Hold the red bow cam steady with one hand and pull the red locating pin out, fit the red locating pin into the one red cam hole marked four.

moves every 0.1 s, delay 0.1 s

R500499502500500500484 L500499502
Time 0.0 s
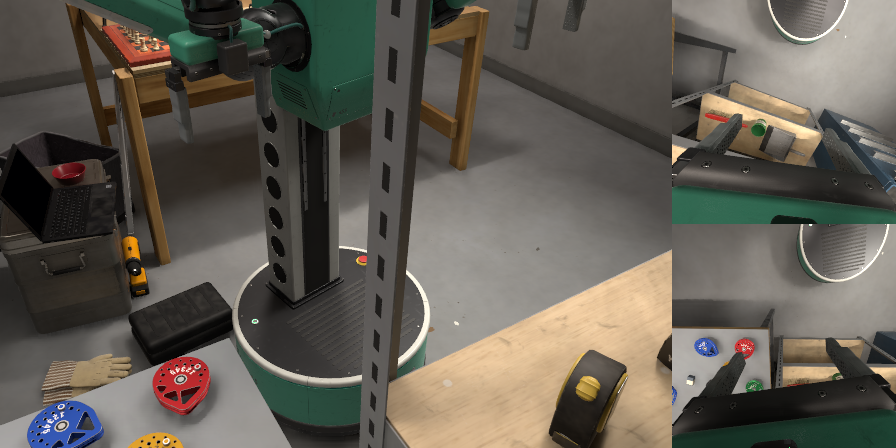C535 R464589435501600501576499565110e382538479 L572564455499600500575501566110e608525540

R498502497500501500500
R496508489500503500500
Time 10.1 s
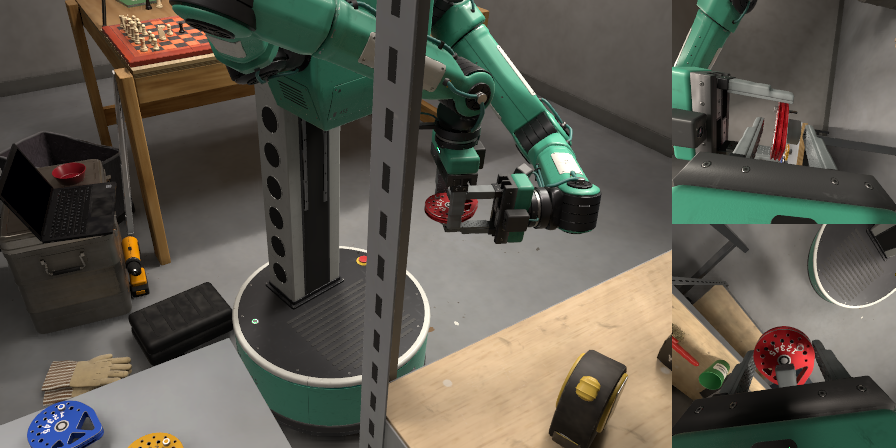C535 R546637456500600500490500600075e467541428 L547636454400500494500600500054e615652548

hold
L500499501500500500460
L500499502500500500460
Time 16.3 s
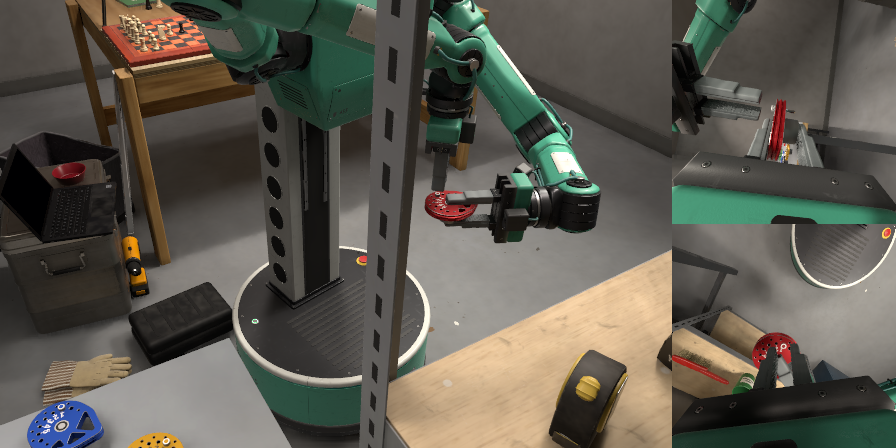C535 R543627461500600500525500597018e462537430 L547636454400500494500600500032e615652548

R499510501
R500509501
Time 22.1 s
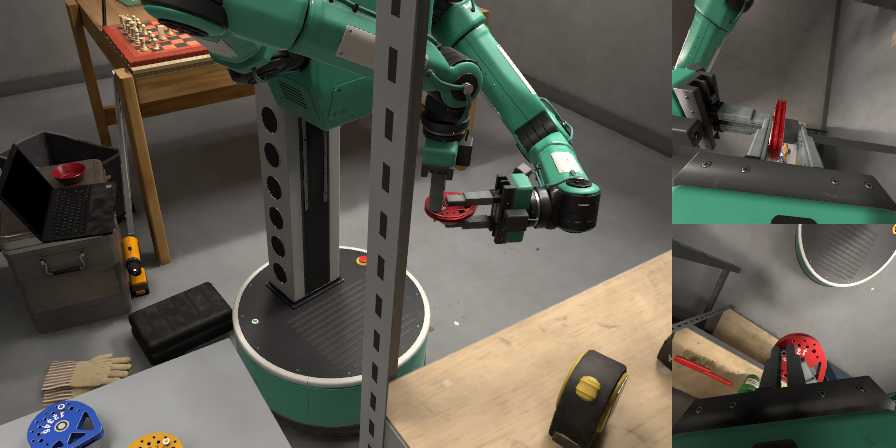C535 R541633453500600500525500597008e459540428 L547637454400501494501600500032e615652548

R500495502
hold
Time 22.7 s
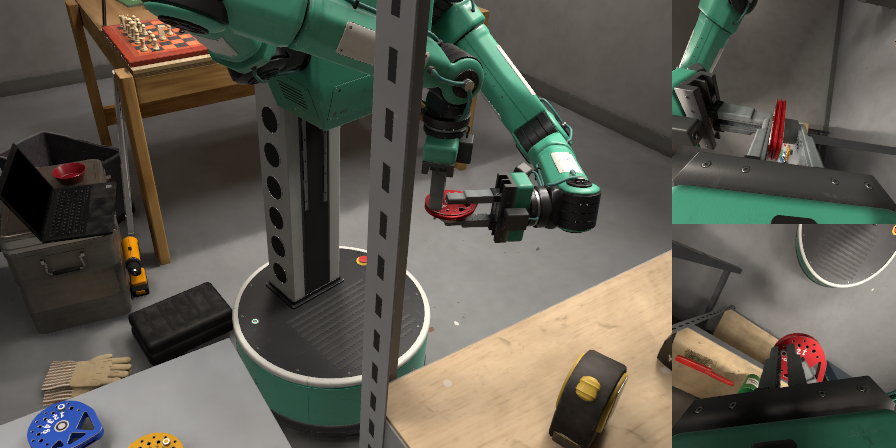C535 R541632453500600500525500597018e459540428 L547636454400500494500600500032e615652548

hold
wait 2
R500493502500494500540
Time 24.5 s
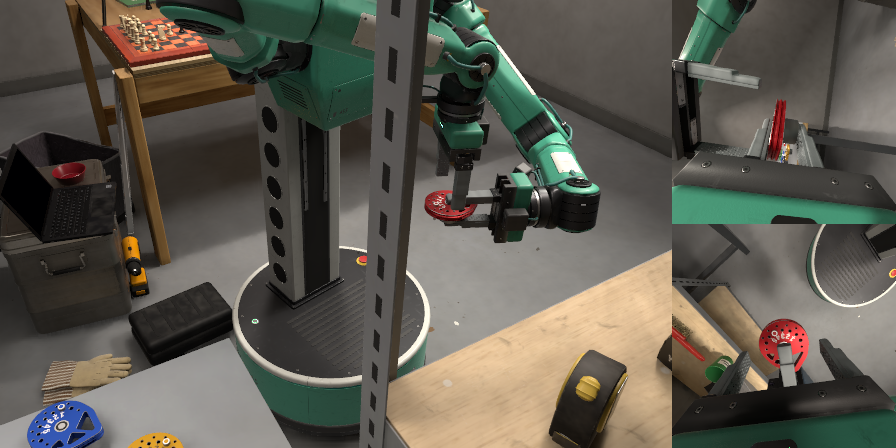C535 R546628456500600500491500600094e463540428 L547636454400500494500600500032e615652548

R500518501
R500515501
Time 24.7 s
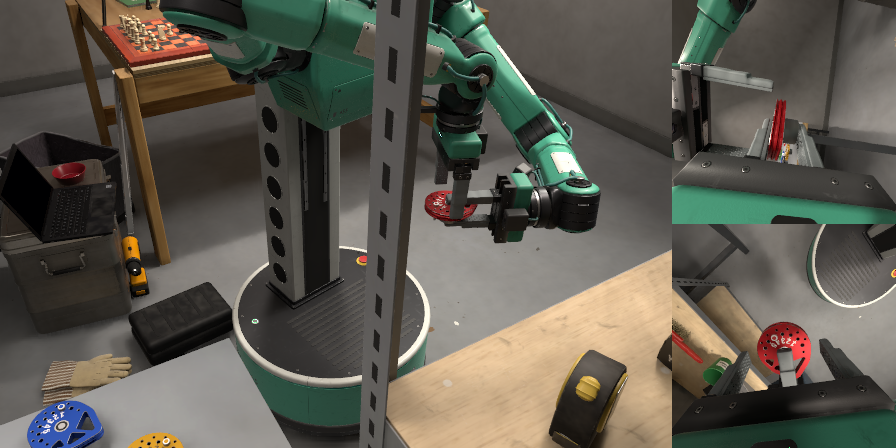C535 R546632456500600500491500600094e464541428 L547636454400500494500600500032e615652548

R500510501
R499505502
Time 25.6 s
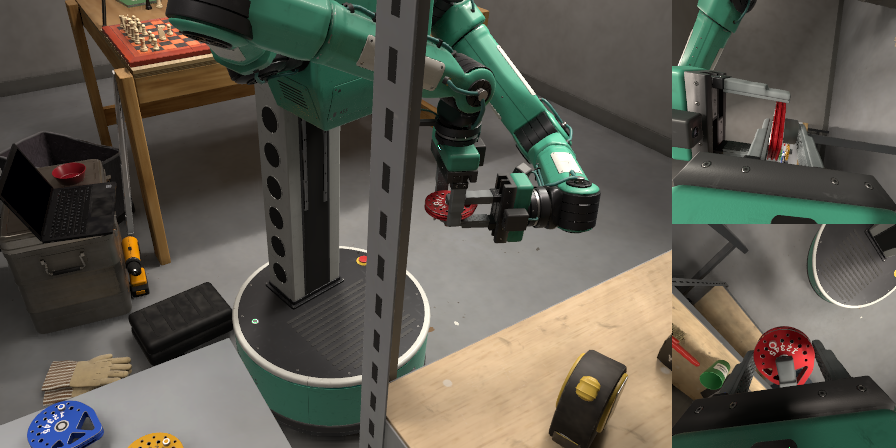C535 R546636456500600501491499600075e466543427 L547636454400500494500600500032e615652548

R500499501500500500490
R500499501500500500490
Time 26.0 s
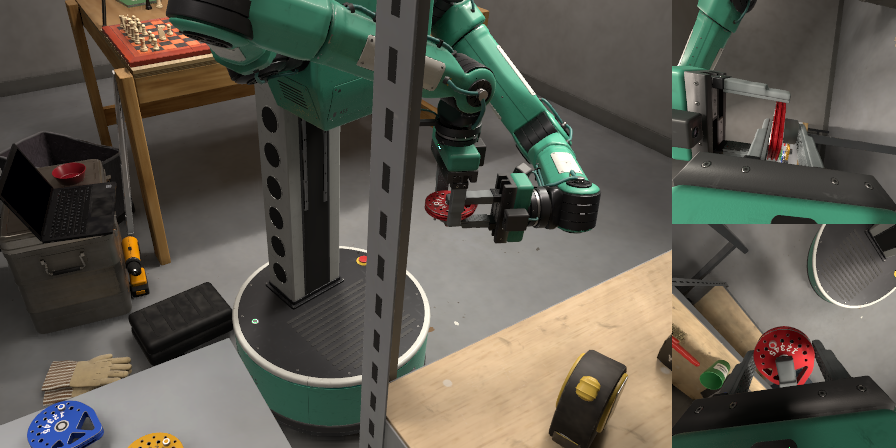C535 R546636456500600500491500600075e466543427 L547636454400500494500600500032e615652548

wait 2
L499499502500500500522
hold
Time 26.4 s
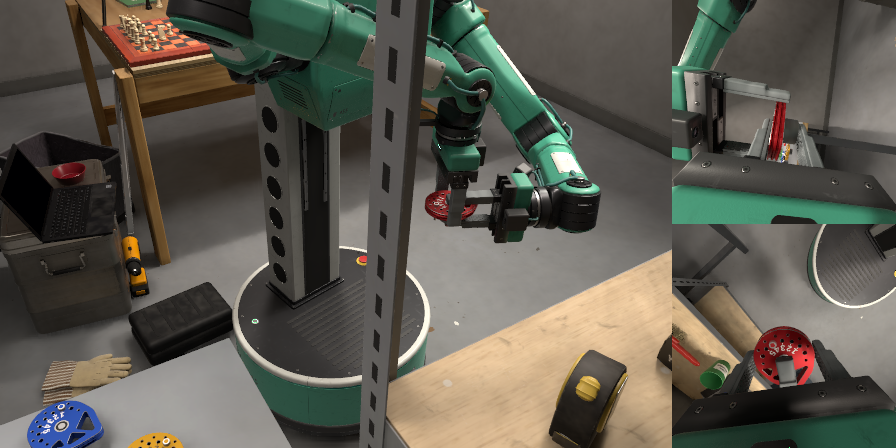C535 R546636456500600500491500600075e466543427 L547636454400500494500600500032e615652548

hold
L500499501
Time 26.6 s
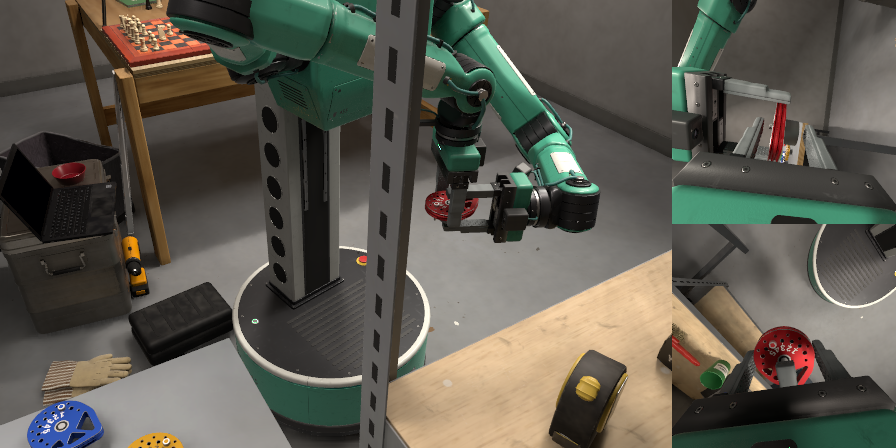C535 R546636456500600500491500600075e466543427 L547636454400500494500600500054e615652548

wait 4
L500500501
hold
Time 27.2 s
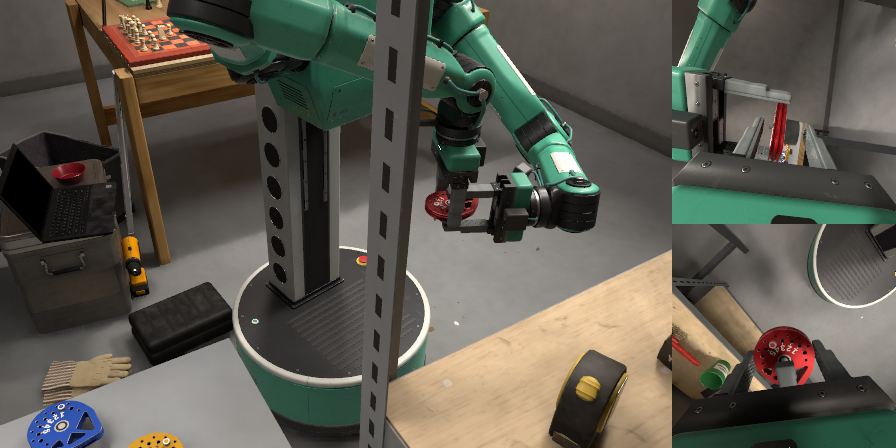C535 R546636456500600500491500600075e466543427 L547636454400500494500600500054e615652548

hold
hold
L510499502
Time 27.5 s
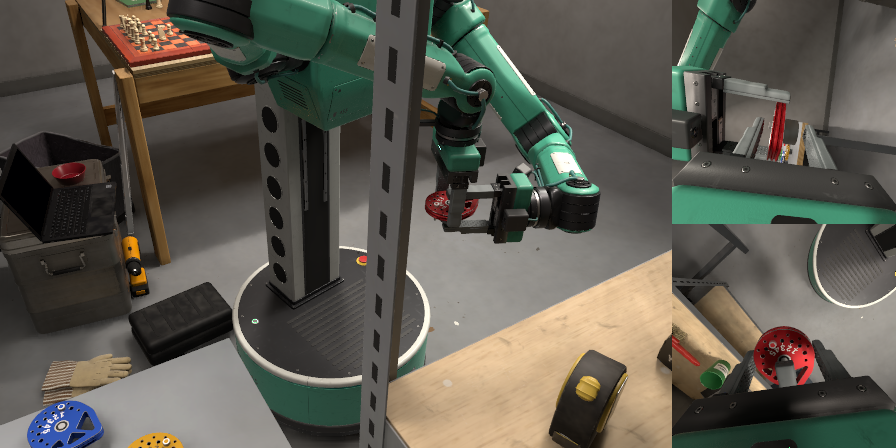C535 R546636456500600500491500600075e466543427 L547636454400500494500600500054e615652548

L521499503
L531499503
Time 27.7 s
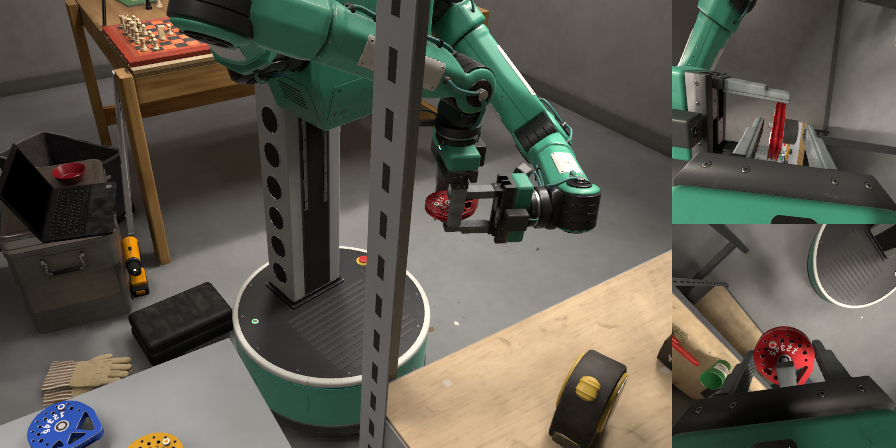C535 R546636456500600500491500600075e466543427 L548636454400500494500600500054e615652548

R499499501 L536499504
R492499496500503500500 L534499504
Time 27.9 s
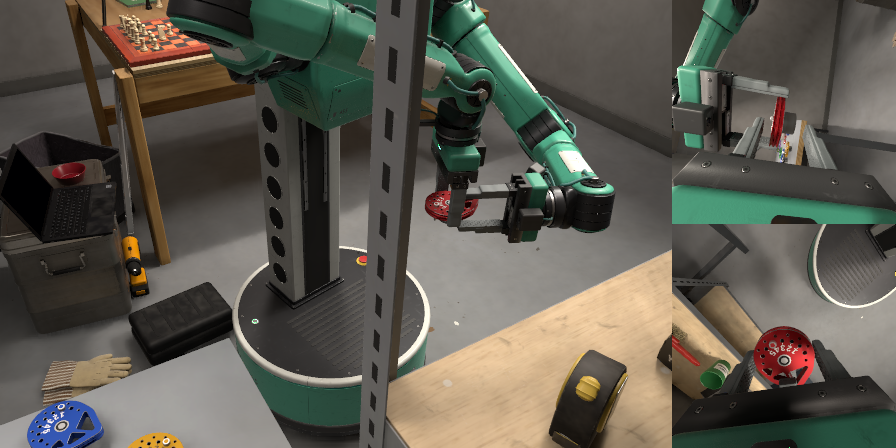C535 R546636456500600500491500600075e466543427 L555636454400500493500600500054e617651550

R483499490500507500500e480506496 L529500503
R474500483500511500500 L520499502
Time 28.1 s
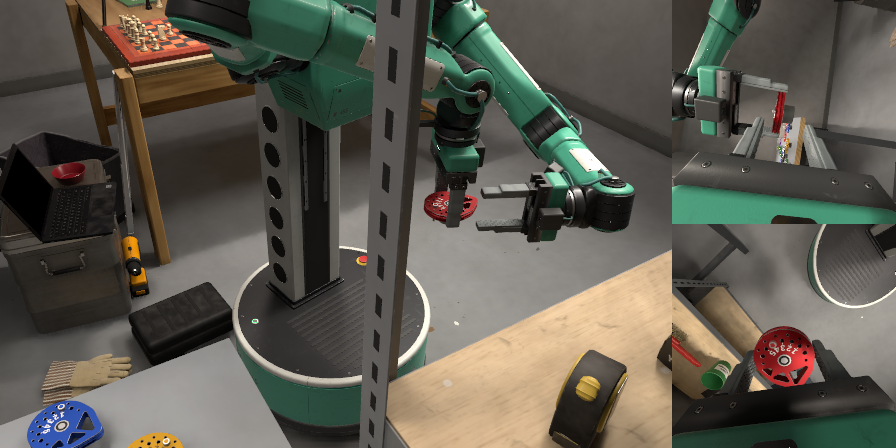C535 R545636455500600500493500600075e464543427 L563636455400500493500600500054e619649551

R467501477500514500500 L512499501
R462501473500517500500 L505499502
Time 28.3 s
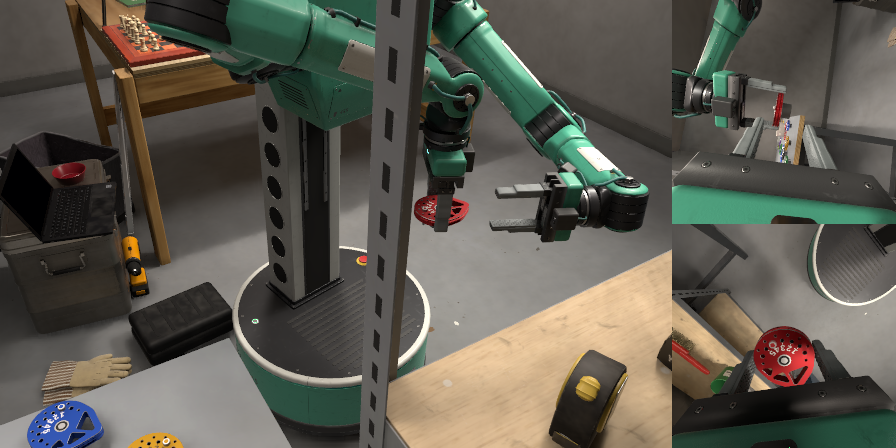C535 R540637451500600500501500600075e458545426 L568636455400500493500600500054e621648551

R459502472499518500500
R459502471499518500500e451516503 L500499501
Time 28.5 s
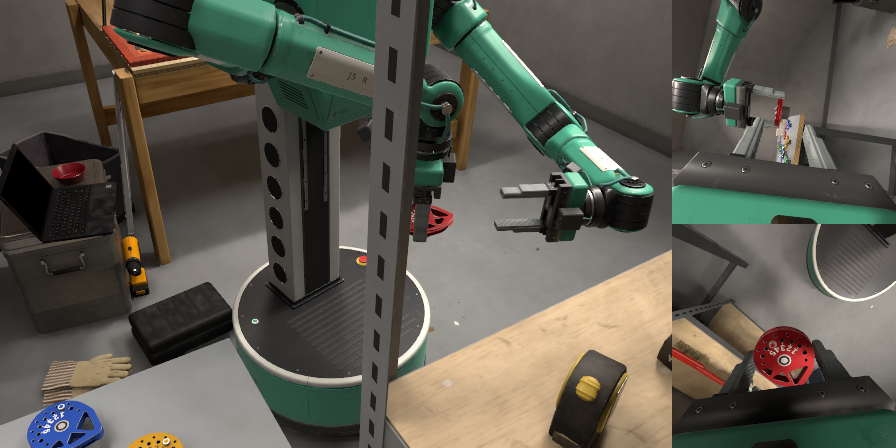C535 R532637445500600501513499599075e447546426 L569636455400500494500600500054e621648551

R460502472500518501500e453520504
R459503471500518501500
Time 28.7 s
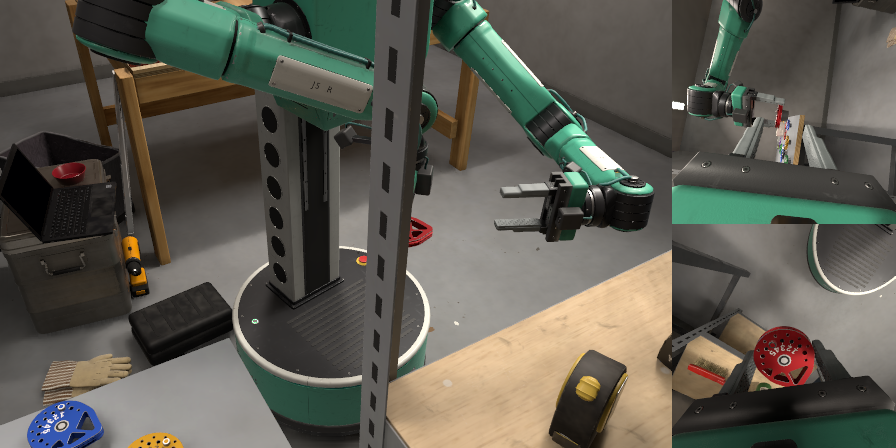C535 R523638438501600500527500596075e436550427 L569636455400500494500600500054e621648551

R459503471500518501500
R459503472499518500500 L500499502
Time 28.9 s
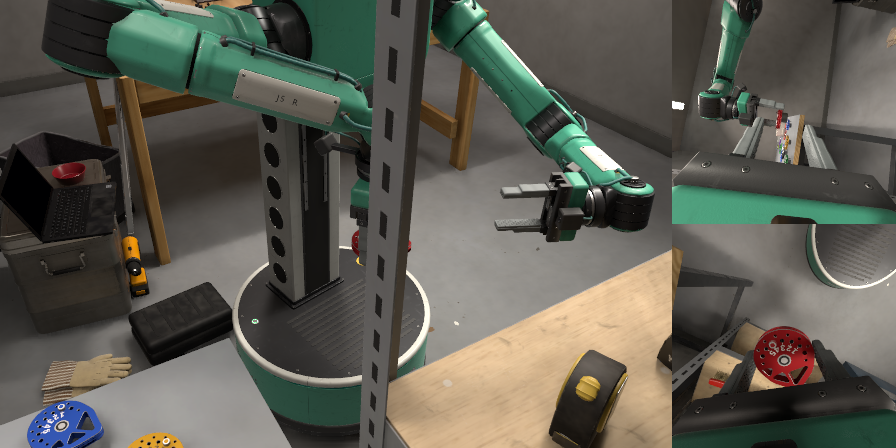C535 R514639432500600500540499592075e425554429 L569636455400500494500600500054e621648551

R459503471499519500500
R459503471500519501500
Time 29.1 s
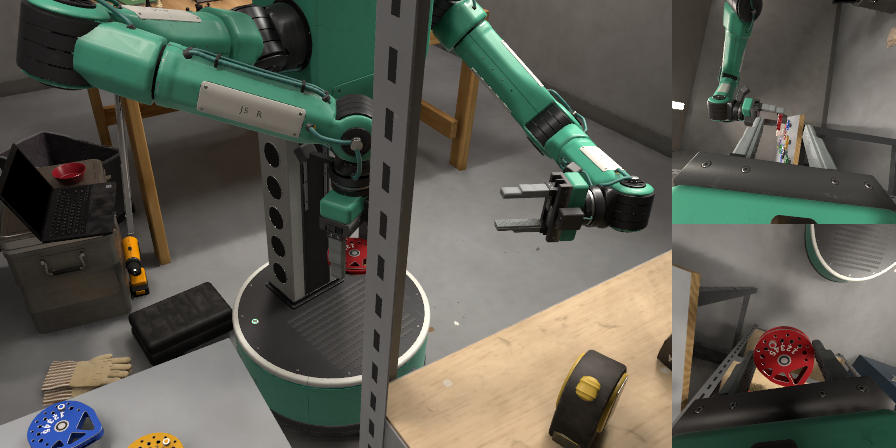C535 R505640425501600500552499585075e415559432 L569636455400500494500600500054e621648551

R459504471500518501500e467531514
R460505471499518501500
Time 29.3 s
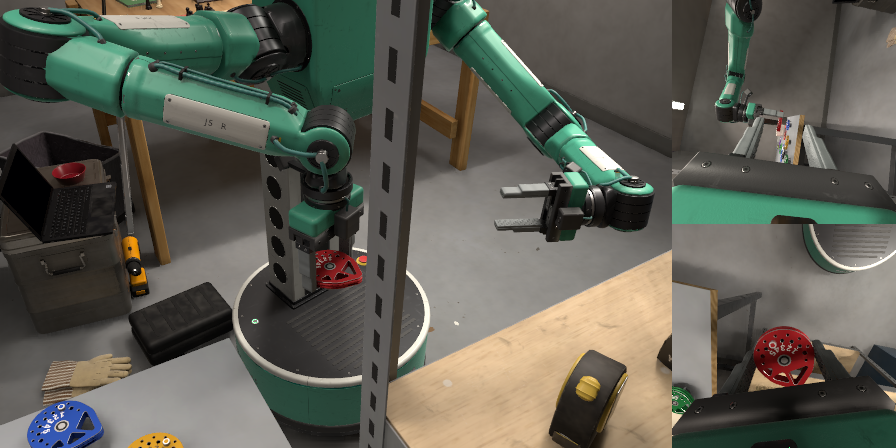C535 R496641419501600501564499577075e406565435 L569636455400500494500600500054e621648551

R460505471499518501500
R459506471499519501500
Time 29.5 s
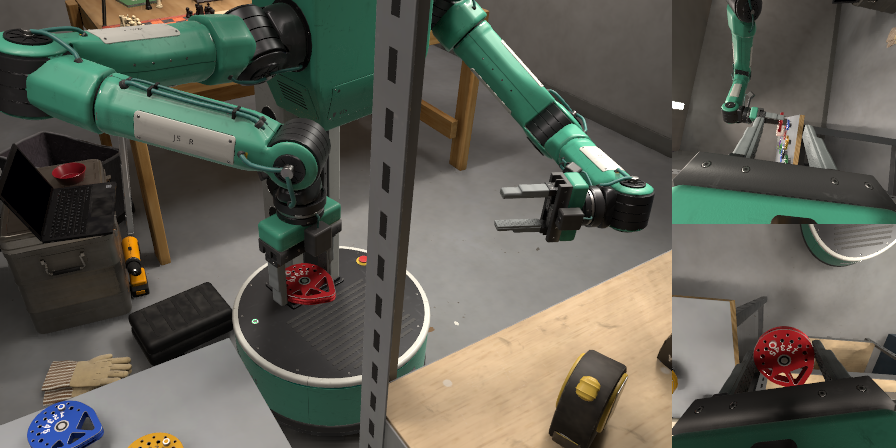C535 R487642412501600500573499568075e399573439 L569636455400500494500600500054e621648551

R459507471500518501500
R459508471500518501500
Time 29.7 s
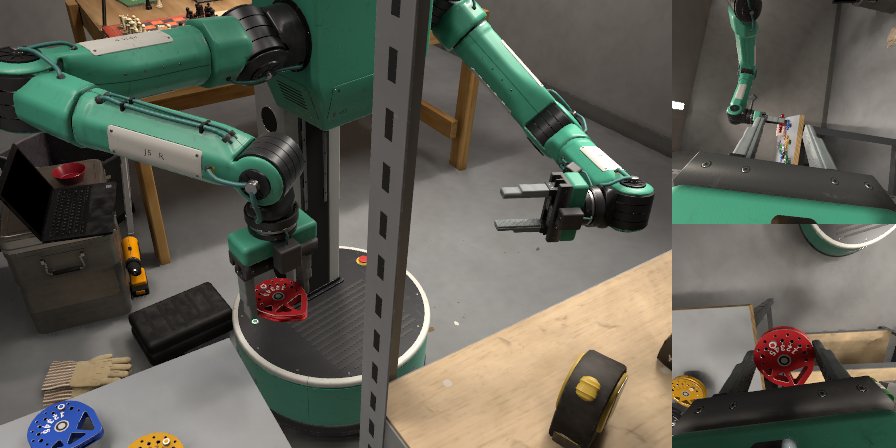C535 R479644406501600500582499557075e393580443 L569636455400500494500600500054e621648551

R460509472499518501500
R461511473499518501500
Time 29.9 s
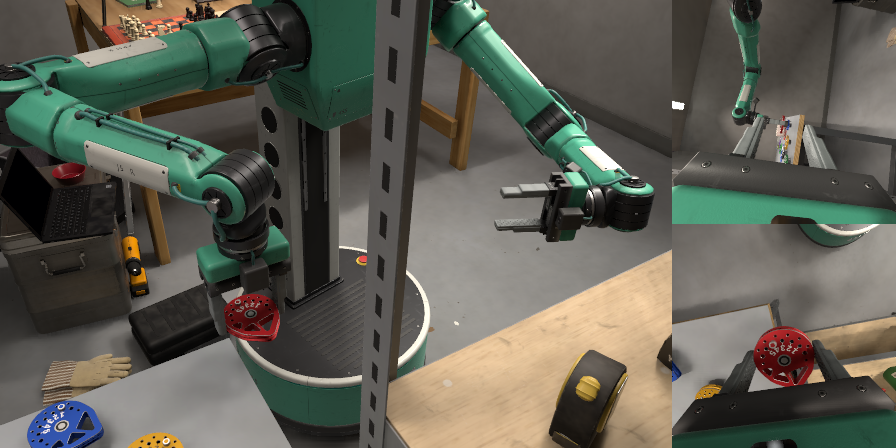C535 R470646399500600501589499545075e389587446 L569636455400500494500600500054e621648551

R462514473499518501500
R467516477499516501500
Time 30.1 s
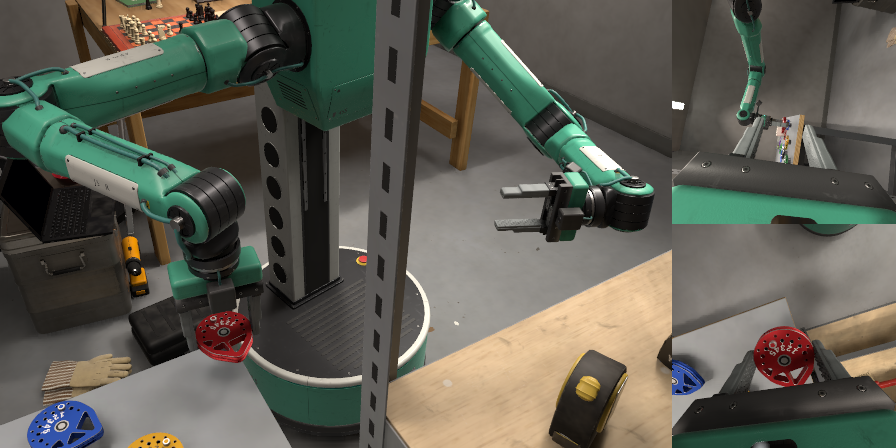C535 R461649393500600501594499533075e386593449 L569636455400500494500600500054e621648551

R475516482499513500500
R484515489499511500500e500496499
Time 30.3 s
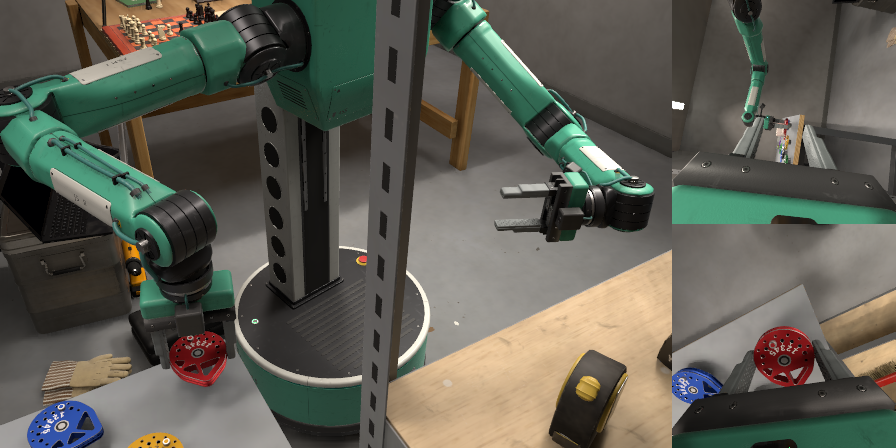C535 R454653388500600500598500521075e385596451 L569636455400500494500600500054e621648551

R491514495499508501500e501492498
R497510499
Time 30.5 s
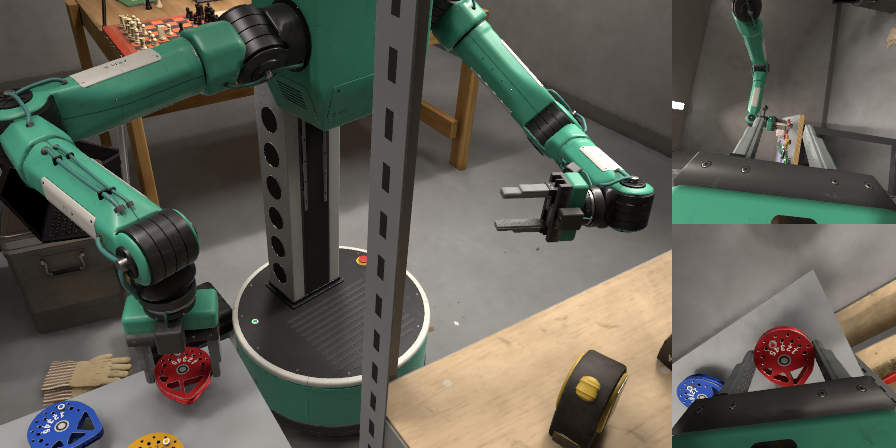C535 R450657385501600500599499512075e384597452 L569636455400500494500600500054e621648551

R499505500
hold
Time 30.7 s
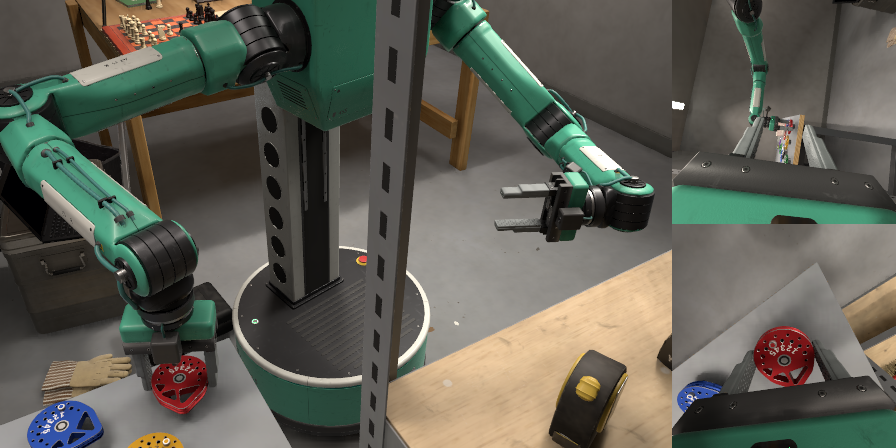C535 R449660384500600500600500509075e385596451 L569636455400500494500600500054e621648551

hold
hold
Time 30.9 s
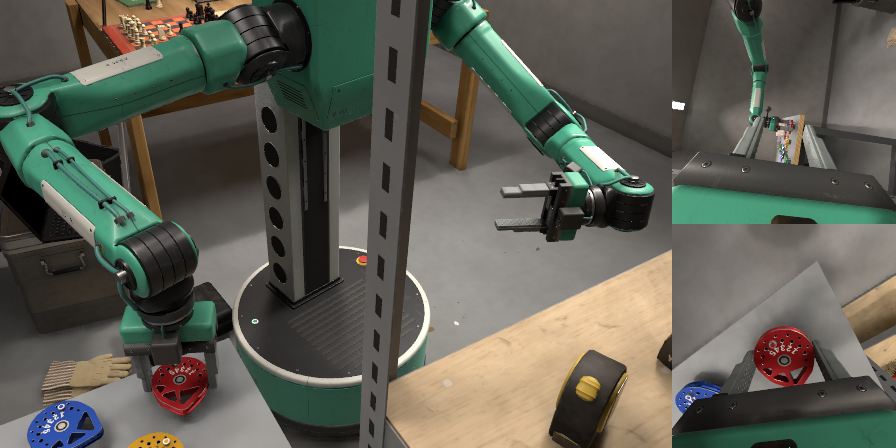C535 R449660384500600500600500509075e385596451 L569636456400500494500600500054e621648551

R500501501500500500518
hold
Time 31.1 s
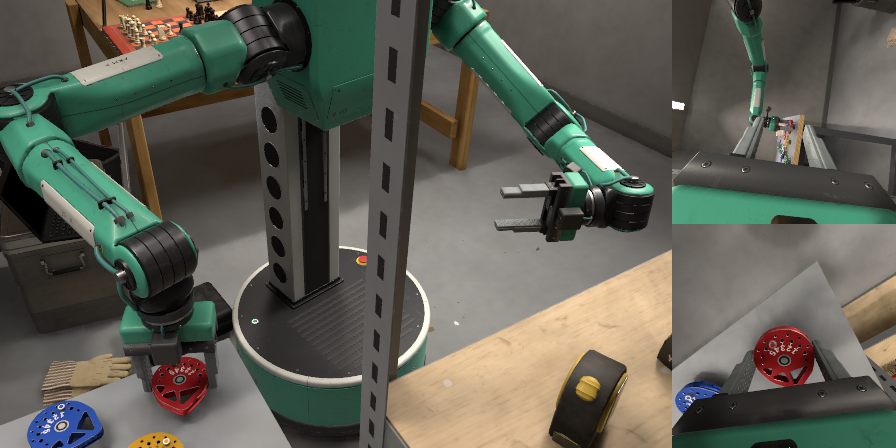C535 R449660384500600500600500509075e385596451 L569636455400500494500600500054e621648551

hold
hold
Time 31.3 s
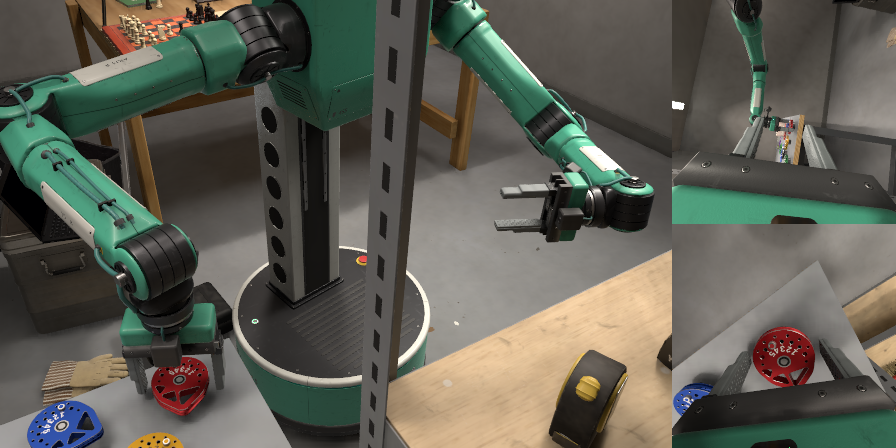C535 R449661384500600500600500509093e385596451 L569636455400500494500600500054e621648551

hold
hold
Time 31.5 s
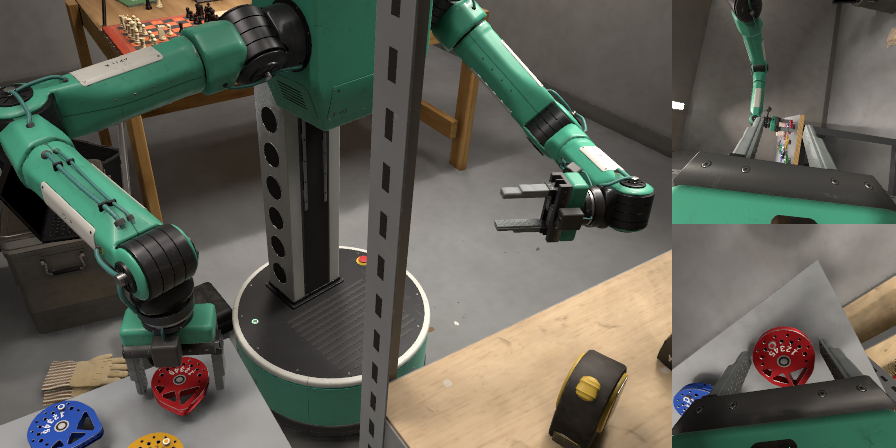C535 R449661384500600500600500509093e385596451 L569636455400500494500600500054e621648551

hold
R500487502
R500473502
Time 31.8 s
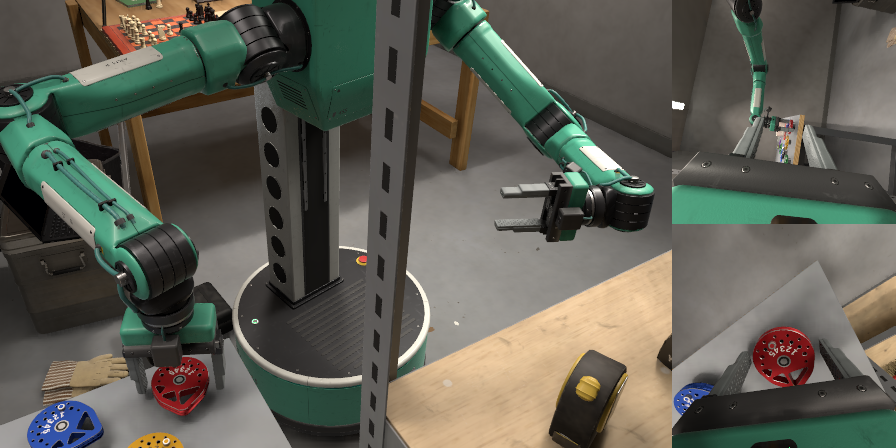C535 R449661384500600500600500509093e385596451 L569636455400500494500600500054e621648551

R500460501
R500451501
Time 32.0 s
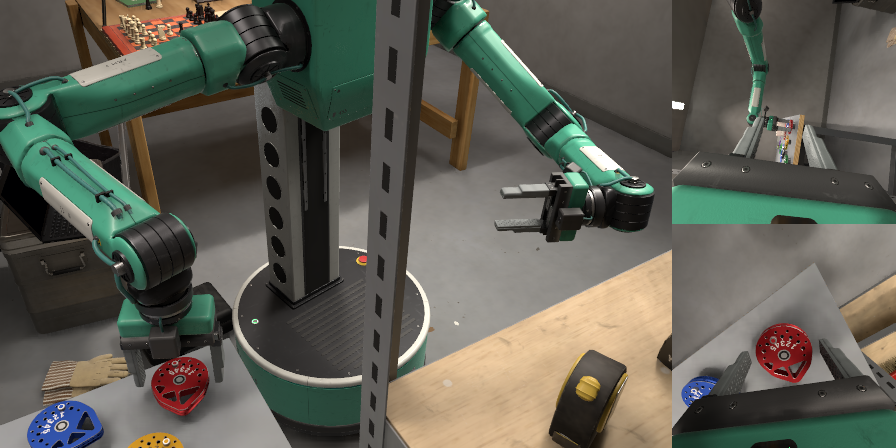C535 R449655384500600500600500509093e384597452 L569636455400500494500600500054e621648551

R500452501
R500460501
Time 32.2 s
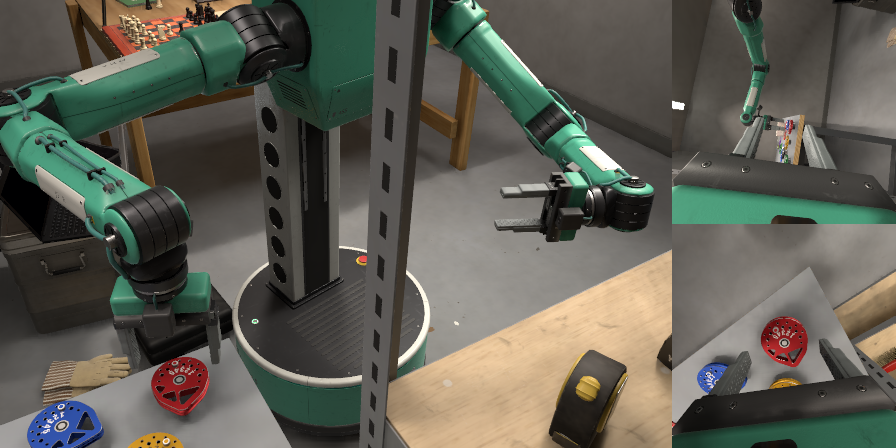C535 R449645384500600499600500509093e384597452 L569636455400500494500600500054e621648551

R500477501
hold
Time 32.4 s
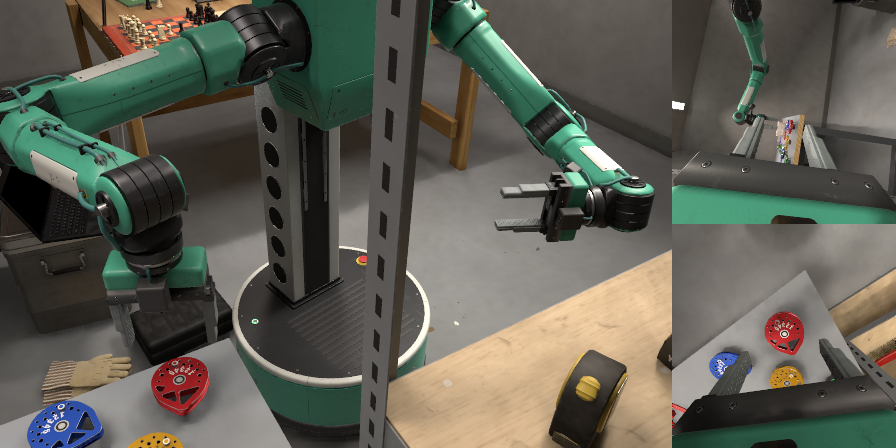C535 R449636384500600499600500509093e385596451 L569636455400500494500600500054e621648551

hold
hold
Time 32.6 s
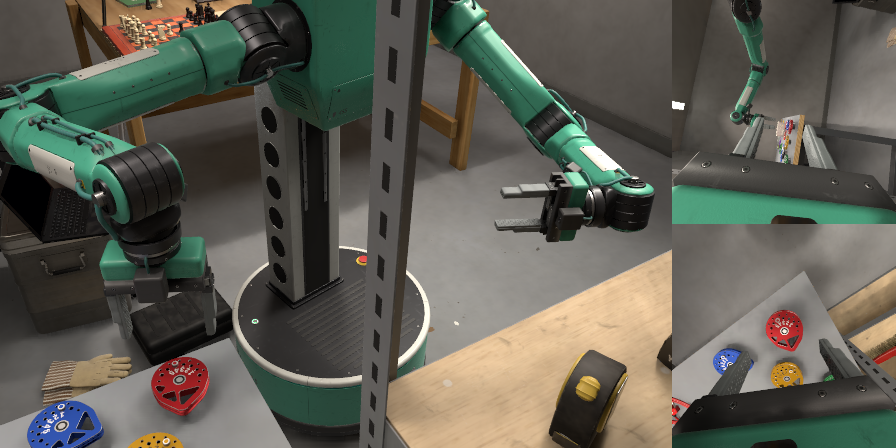C535 R449634384500600499600500509093e385596451 L569636455400500494500600500054e621648551

R500499502500501500500
hold
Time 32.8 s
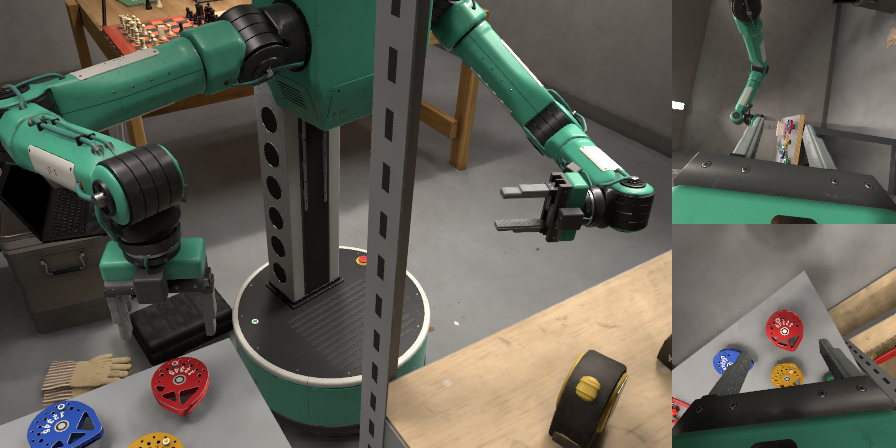C535 R449635384500600500600500509093e385595451 L569636455400500494500600500054e621648551

hold
hold
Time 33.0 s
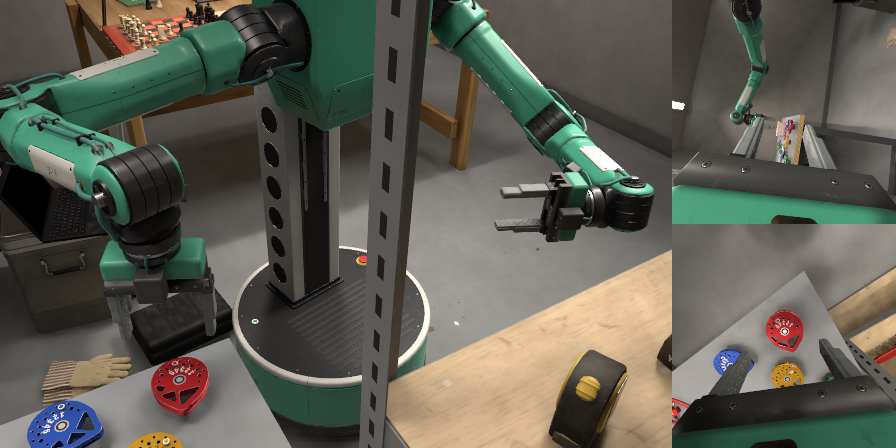C535 R449635384500600500600500509093e385596451 L569636455400500494500600500054e621648551

hold
hold
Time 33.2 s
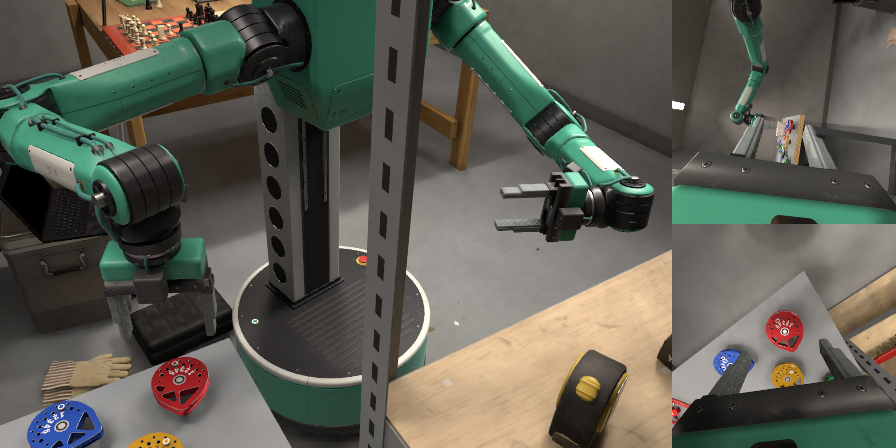C535 R449635384500600500600500509093e385596451 L569636455400500494500600500054e621648551

hold
hold
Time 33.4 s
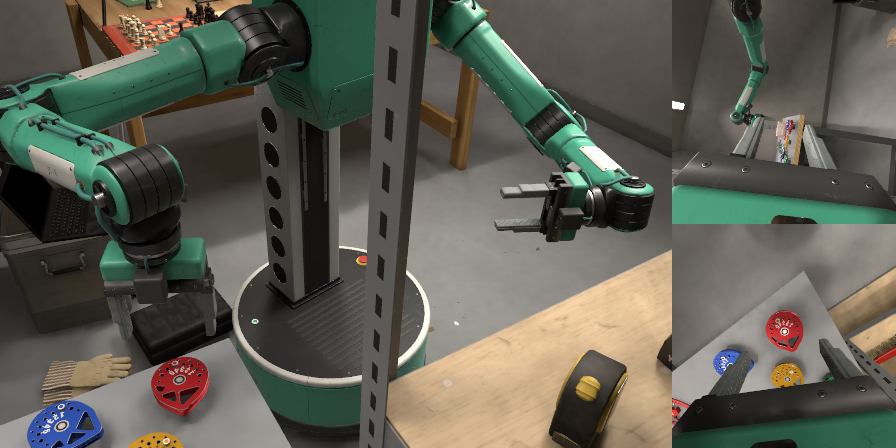C535 R449635384500600500600500509093e385596451 L569636455400500494500600500054e621648551

hold
hold
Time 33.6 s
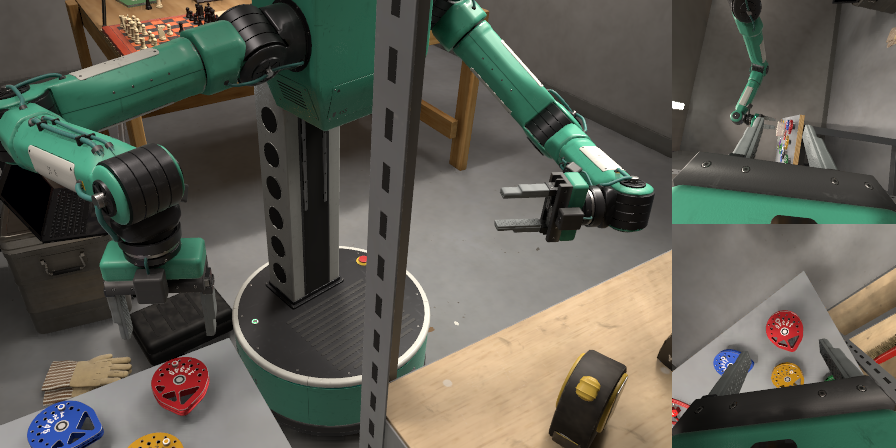C535 R449635384500600500600500509093e385596451 L569636455400500494500600500054e621648551

done
